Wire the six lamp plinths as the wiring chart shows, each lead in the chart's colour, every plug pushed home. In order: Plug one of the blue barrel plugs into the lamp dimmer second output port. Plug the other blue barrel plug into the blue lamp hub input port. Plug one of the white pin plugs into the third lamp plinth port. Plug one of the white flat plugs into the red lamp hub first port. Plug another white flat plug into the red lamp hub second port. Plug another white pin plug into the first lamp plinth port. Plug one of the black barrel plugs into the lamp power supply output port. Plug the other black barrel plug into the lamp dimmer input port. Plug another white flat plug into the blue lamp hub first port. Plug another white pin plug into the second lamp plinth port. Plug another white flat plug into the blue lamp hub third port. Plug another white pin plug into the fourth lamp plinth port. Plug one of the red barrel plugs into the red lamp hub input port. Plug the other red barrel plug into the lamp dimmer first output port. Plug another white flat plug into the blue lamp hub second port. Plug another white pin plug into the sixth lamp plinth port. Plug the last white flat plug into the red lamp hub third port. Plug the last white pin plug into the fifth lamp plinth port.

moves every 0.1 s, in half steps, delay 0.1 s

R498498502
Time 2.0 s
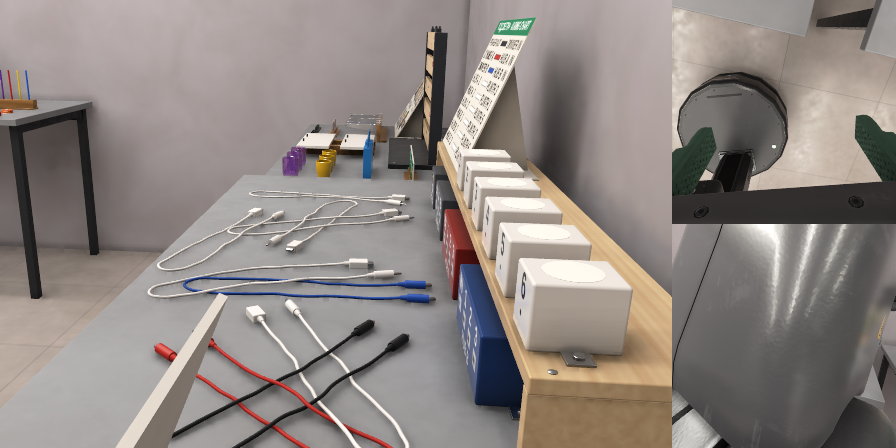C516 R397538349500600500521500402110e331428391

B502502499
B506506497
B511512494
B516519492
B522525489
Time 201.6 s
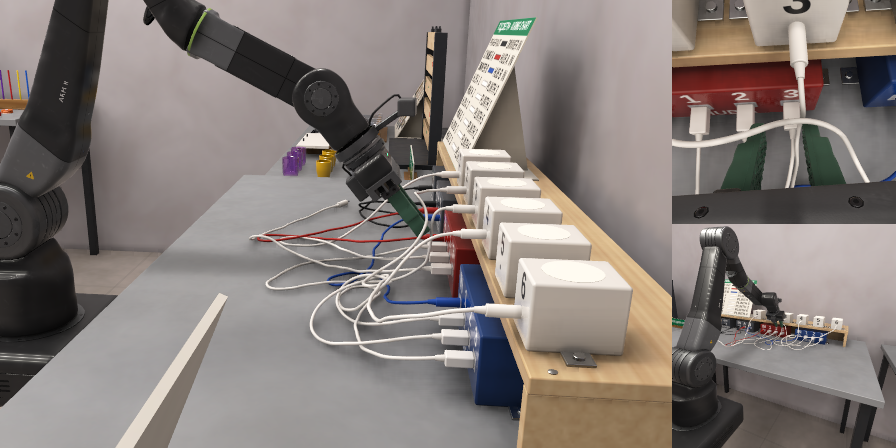C516 R529563476563578495495498400025e415471496

R471406555500486504500
R470420571502480504500
R469446591500476504500
R470472607500472506500
R472490615500468508500
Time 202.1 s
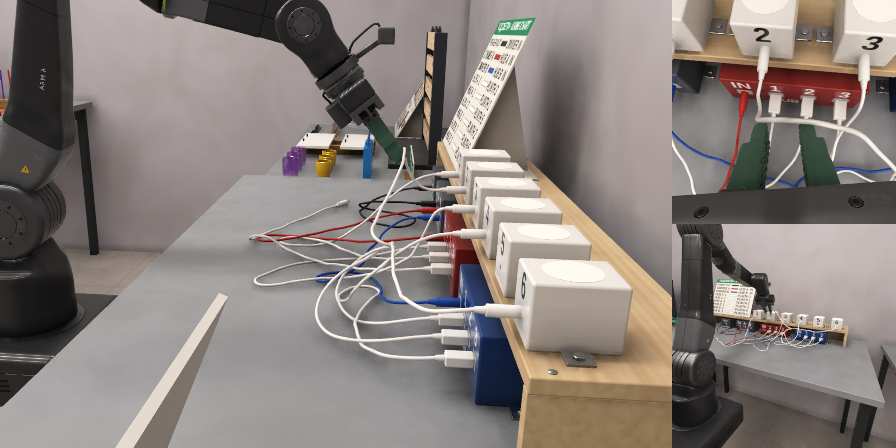C516 R522545497559580507515498401023e400466500

R472498617500468506500
R472502617500468506500
R472502617500468506500
R472502617500468506500
R470500615500468506500
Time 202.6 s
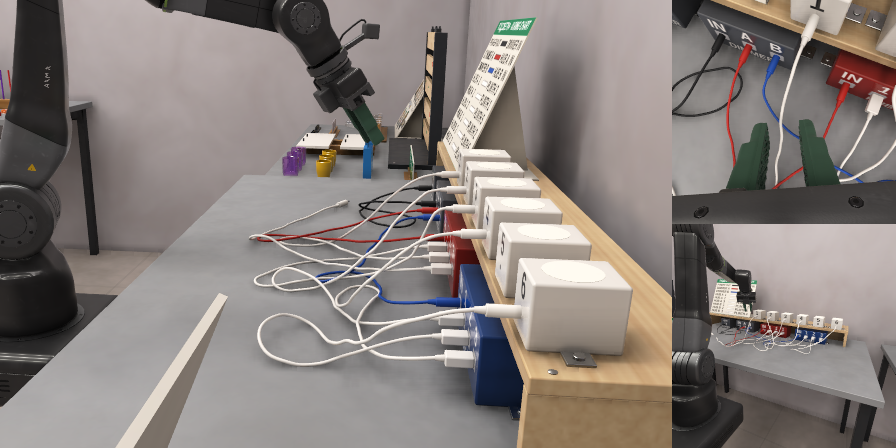C516 R514545530550584523544498410023e398466505

R470500615498468506500
R472502615498468506500
R472502615498468506500
R470504613498468506500
R470518609498470506500
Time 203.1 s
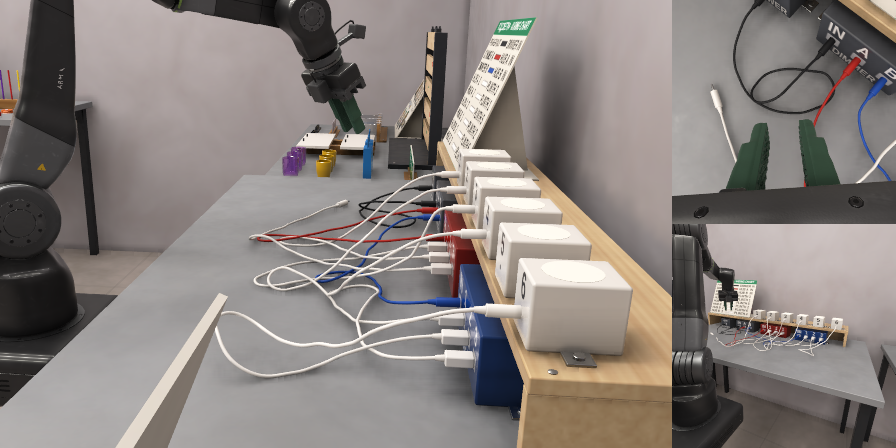C516 R507545562536587533569499428023e401467513

R473536601498472506500
R478564581498476504500
R483586561500482502500
R486596541500488502500
R490590530500490500500
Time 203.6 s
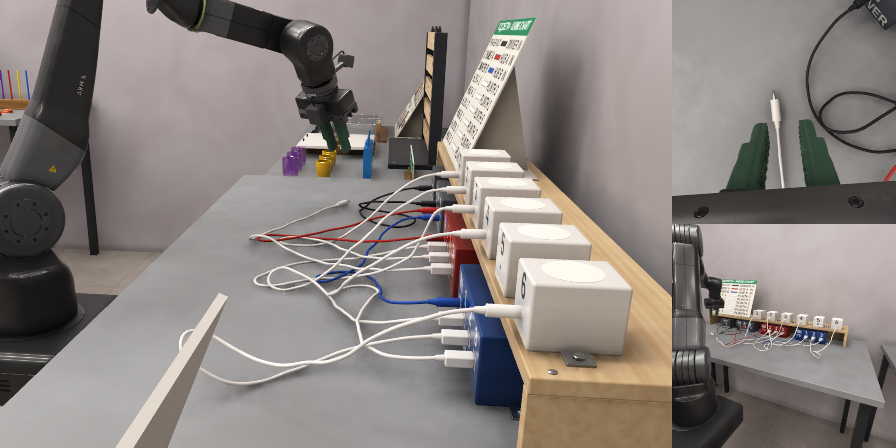C516 R501564583526589537582500443023e410472524

R493570516
R496546506500498500500
R496520500
R498504500
hold
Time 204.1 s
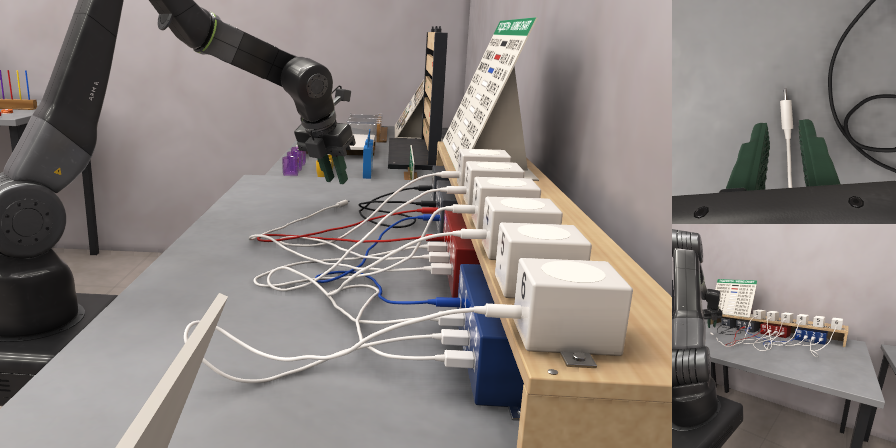C516 R501576586525589538584500445023e414475528

hold
R498498498
hold
R498498496
hold
R498496496
hold
R498498498
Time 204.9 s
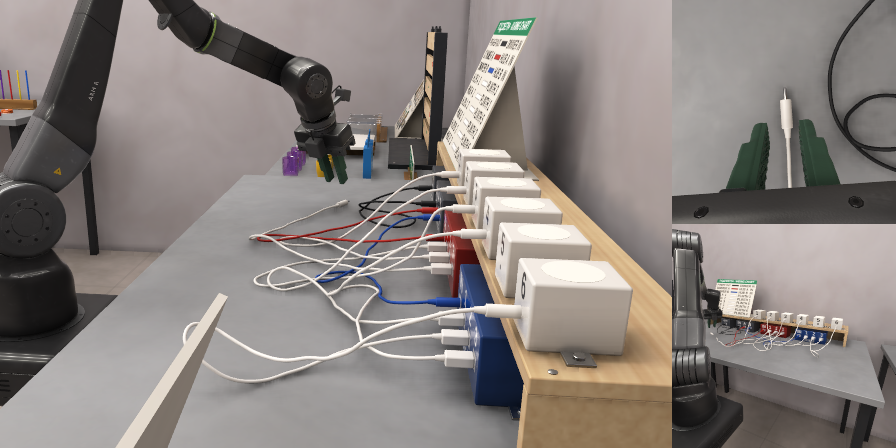C516 R500576585525589538584500445023e414475528

hold
R502508502
R506526508
R509542513500502500500
R509548513
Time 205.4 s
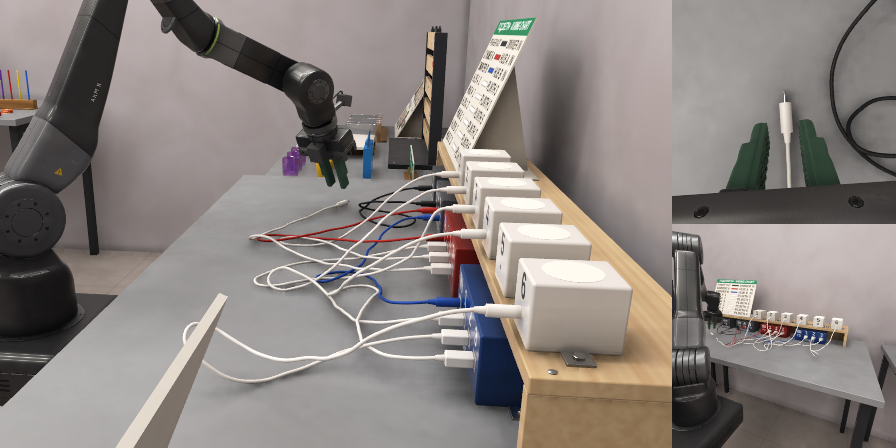C516 R502581587525589537583500445023e418478531

R508542508
R504534504
R500520500
R498506498
hold
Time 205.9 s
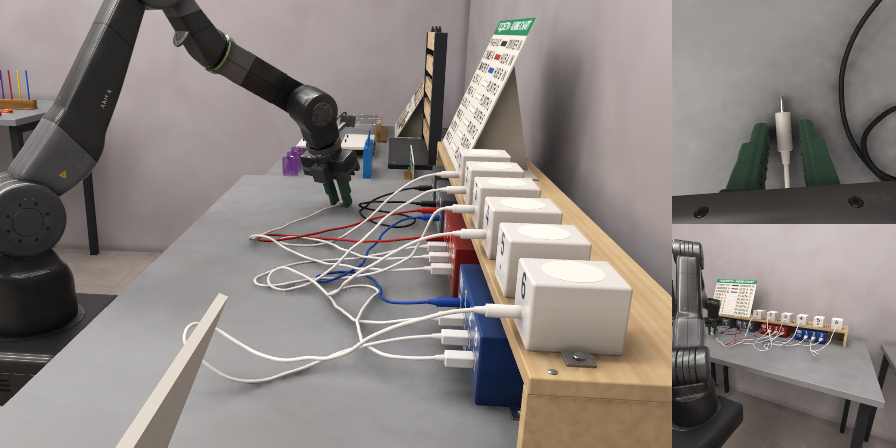C516 R503590589525589537583500444023e422481534

hold
R498498500500502500485
hold
hold
hold
hold
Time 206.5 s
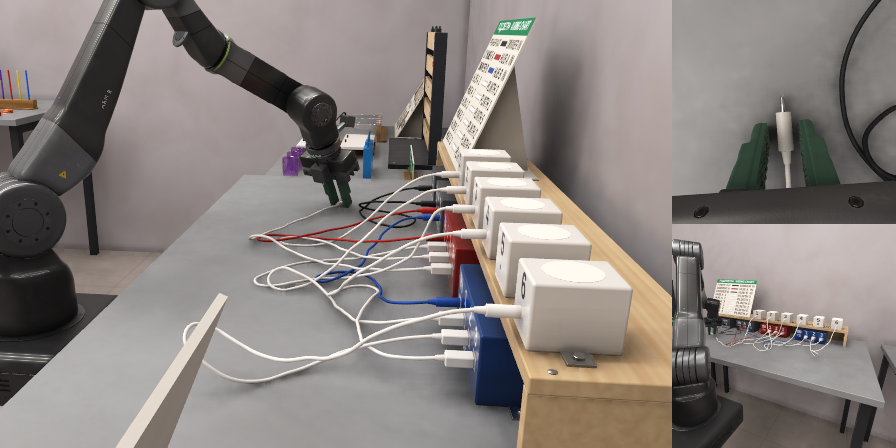C516 R503590589526589537583500444013e421481534

hold
R498488498
R496470496500500500497
R494460496
R496460496
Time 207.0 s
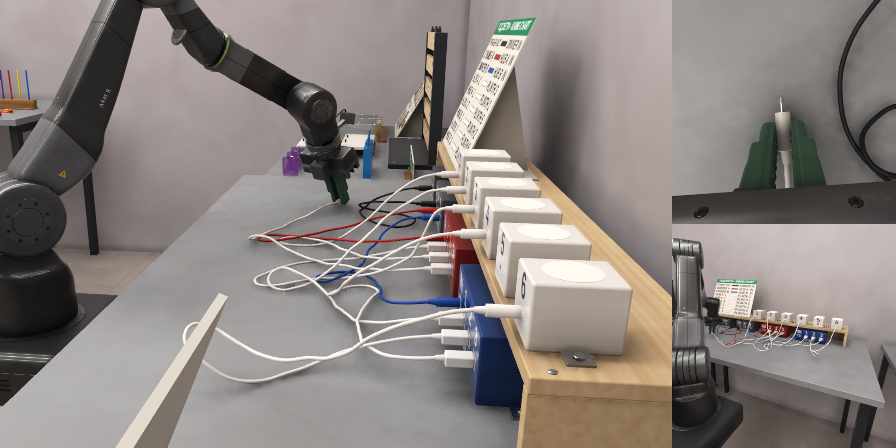C516 R503585589525589537583500444010e419479533

R496470496
R498484496
hold
hold
hold
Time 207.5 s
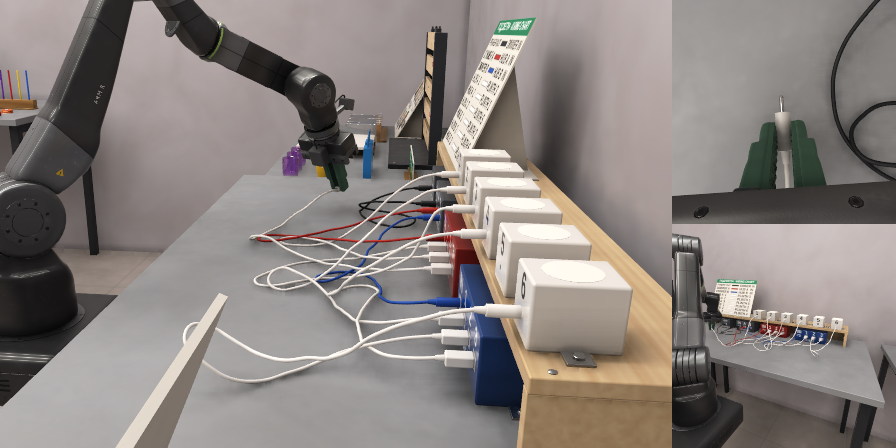C516 R502581588525589537583500444010e418478531

hold
R491494482502506500500
R480488463500516500500
R469480438500528500500
R458476422500536500500
R453472405500544500500
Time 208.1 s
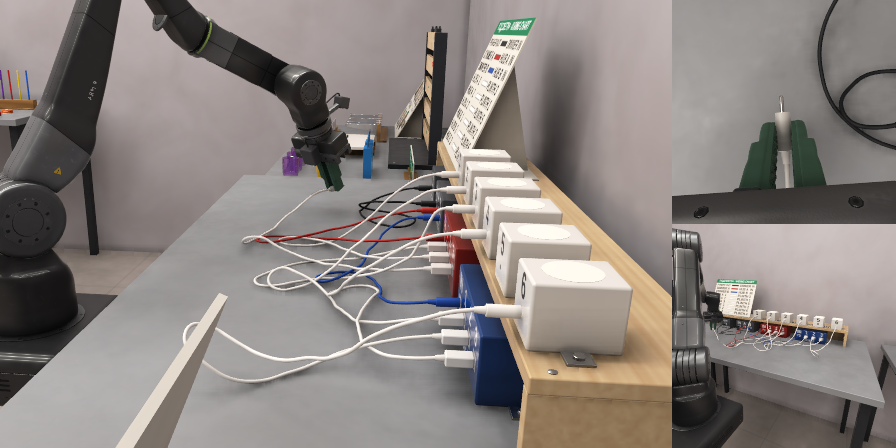C516 R498578578531589533573500431010e409472524

R449472399500548500500
R447472397498548500500
R447470395498548500500
R448470393498548502500
R452472393500546502500
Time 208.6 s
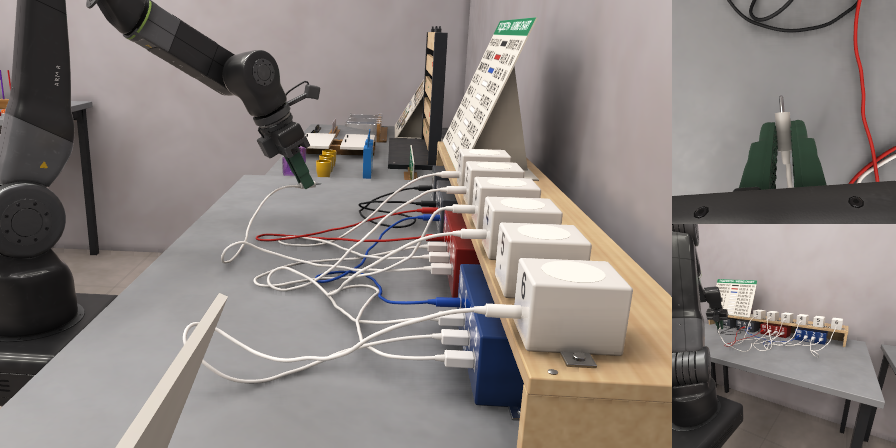C516 R482569547542590514531500405010e388464507

R462472390500542500500
R472472386498540500500
R488472385498534502500
R504474384498526502500
R520476385498518500500
